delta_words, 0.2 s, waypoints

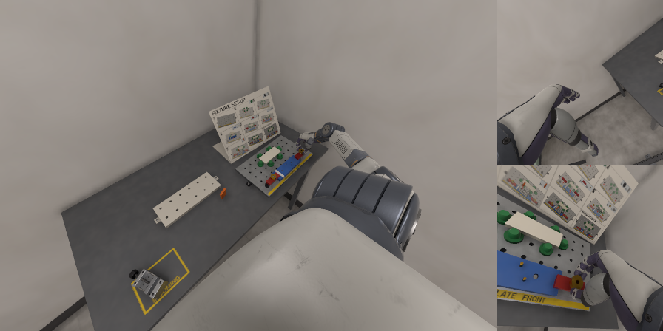R 294 648 653, -1 100 1, -50 -1 87, 22, tips 15 27 125, 24 65 126, 7 63 125, -10 43 56, -22 42 51. L -561 236 -238, 0 100 0, 71 0 -71, 96, tips 15 12 123, 21 -106 124, 4 -106 125, -13 -107 122, -28 -104 102. Base. Head -45 50. Camera 721, 0 77 64, 100 0 0

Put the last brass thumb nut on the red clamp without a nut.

R left 1 down 4 near 1 tipright 1 close 15t501510498i499493498m500496499r500500500l501499501 L down 1 B500500500 E501500
